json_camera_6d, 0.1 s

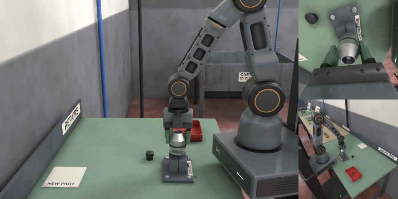R 97 134 1127, 2 95 31, 99 3 -13, 57. Base. Camera 603, -1 -95 -31
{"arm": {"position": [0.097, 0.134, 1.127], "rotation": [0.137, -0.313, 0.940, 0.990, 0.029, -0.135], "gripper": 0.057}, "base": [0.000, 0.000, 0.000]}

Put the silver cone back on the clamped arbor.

{"arm": {"position": [0.097, 0.142, 1.129], "rotation": [0.137, -0.313, 0.940, 0.990, 0.028, -0.135], "gripper": 0.047}, "base": [0.000, 0.000, 0.000]}
